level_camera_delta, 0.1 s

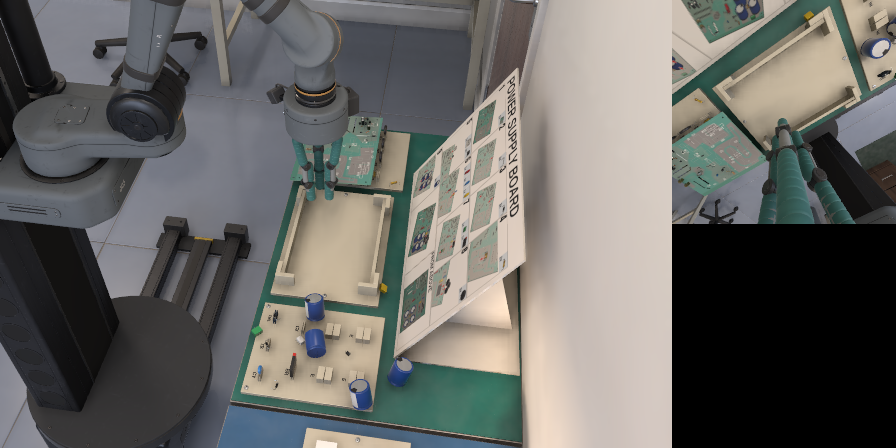R -26 888 910, 2 100 -2, 3 -2 -100, 20. Base. Camera 1775, 0 73 68, 100 0 0

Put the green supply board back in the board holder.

R508500551501504499500 B500500500
